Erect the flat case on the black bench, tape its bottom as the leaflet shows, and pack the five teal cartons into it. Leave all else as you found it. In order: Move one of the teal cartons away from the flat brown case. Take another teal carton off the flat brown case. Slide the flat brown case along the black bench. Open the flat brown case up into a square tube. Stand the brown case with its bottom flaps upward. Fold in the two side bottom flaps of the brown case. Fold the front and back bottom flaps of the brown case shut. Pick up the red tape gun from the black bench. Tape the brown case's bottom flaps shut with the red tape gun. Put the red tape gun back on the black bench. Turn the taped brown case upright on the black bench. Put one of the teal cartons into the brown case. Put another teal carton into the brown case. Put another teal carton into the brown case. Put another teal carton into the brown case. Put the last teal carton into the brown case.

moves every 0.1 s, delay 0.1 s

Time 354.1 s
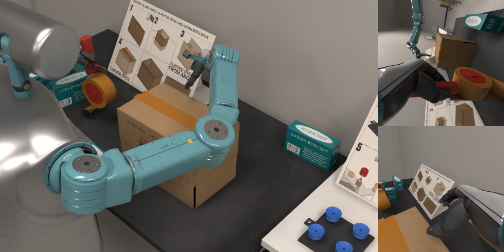C539 R506732591452585521528492596070t515504624i521589625m504589625e514705487 L425745629554577533430521568017t515473625i521441625m504441623e338741587

L505502506481499512500
L505503508480499513500
L504507508480499513500
L504511507480499513500
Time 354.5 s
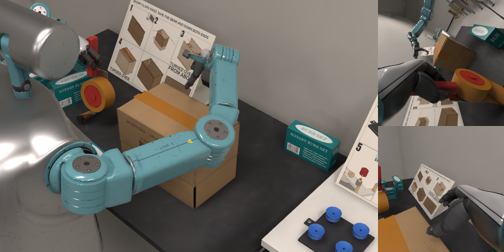C539 R506732591452585521528492596070t515504624i521589625m504589625e514705487 L427748631537592508425525561017t515473625i521441625m504441623e345730600

L504518506480499514500
L504529506482497512500
L504540505485494510500
L503548503489493509500
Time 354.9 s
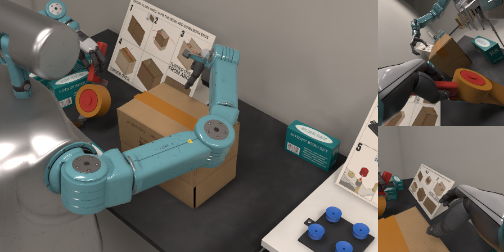C539 R506732591452585521528492596070t515504624i521589625m504589625e514705487 L428756633521597486419526553017t514473625i521441625m504440623e354729604

L502551502493494507500
L501546502496495505500
L501539501497496504500
L501532501497498504500
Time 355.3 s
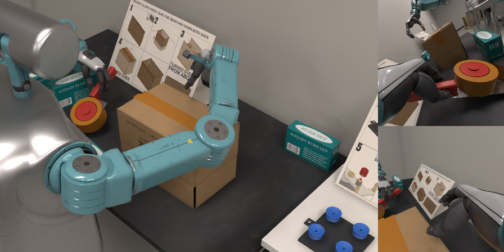C539 R506732591452585521528492596070t515504624i521589625m504589625e514705487 L428778633511596474412521542017t514472625i521441625m504439624e363736602

L501529501497499504500
L502528502496499504500
L502527502495499504500t500479493i499509497m501512494
L501516501496499503500t500493498i500503499m500504498
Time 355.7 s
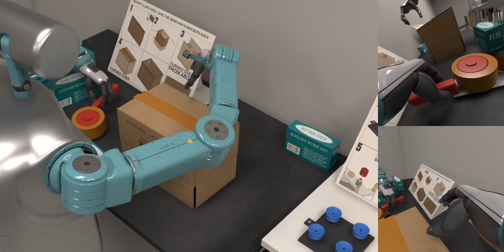C539 R506732591452585521528492596070t515504624i521589625m504589625e514705487 L428789634505595469410518539017t514472625i521441625m504439624e369738602

L500505500t500501500i500499500m500499500
Lt500501500
Lt500501500i500498500m500498500
Lt500502500i500498500m500498500
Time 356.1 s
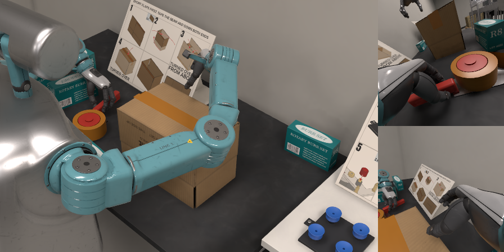C539 R506732591452585521528491596070t515504624i521589625m504589625e514705487 L429793634503594465409517538021t514474625i521440626m504437625e374737603

Lt501505500i500492500m500494500
Lt501508500i500488500m500490500
Lt501504500i500490500m500492501
hold
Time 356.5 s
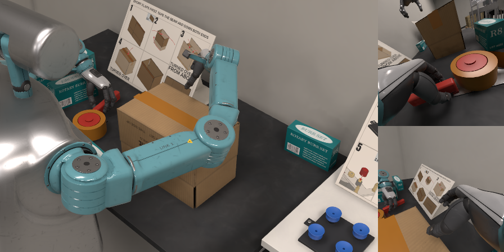C539 R506732591452585521528492596070t515504624i521589625m504589625e514705487 L429793634503594466409517538032t515479625i521432626m504431625e374738603

Lt500499500
hold
L500498500
L500489502t500499500
L500480504
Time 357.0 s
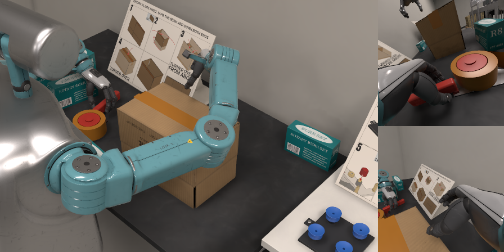C539 R506732591452585521528492596070t515504624i521589625m504589625e514705487 L429793634503594466409517538038t515480625i521427626m504427626e374737603

L500474505
L500475504
L499484503
hold
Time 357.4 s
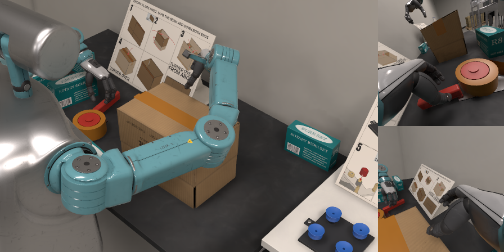C539 R506732591452585521528492596070t515504624i521589625m504589625e514705487 L429784635503594466409516538038t515479625i521427626m504427626e371735604

hold
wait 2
L500500499
hold
L500500499
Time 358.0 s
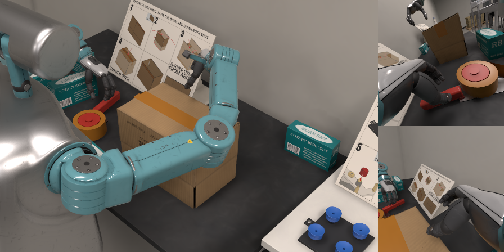C539 R506732591452585521528492596070t515504624i521589625m504589625e514705487 L428782636503594466409517538038t515479625i521427626m504427626e371734605

hold
hold
hold
R512488494512496506500t500494500i500506500m500506500 L517480505496492496500t500505500i500495500m501495500
R524477484523492511500t500493500i500507500m500507500 L534461507492484492500t500510500i500490500m501490500
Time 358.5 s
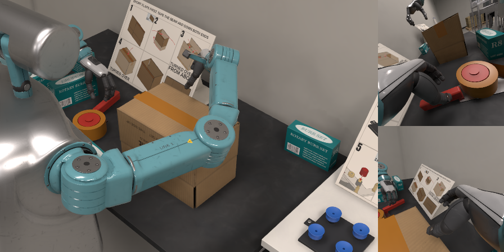C539 R506732591452585521528492596070t515504624i521589625m504589625e514705487 L428782635503594466409517538038t515479625i521427626m504427626e371735604

R535479466527494512500 L541451498490481489500t500515500i500485500m500485500e494502498
R537487451526497510500 L539451487490482488500t500517500i500483500m500483500
R535497441523500508500 L535453477490482486500t500514500i500487500m500487500
R531505438520502506500 L534456468490482485500
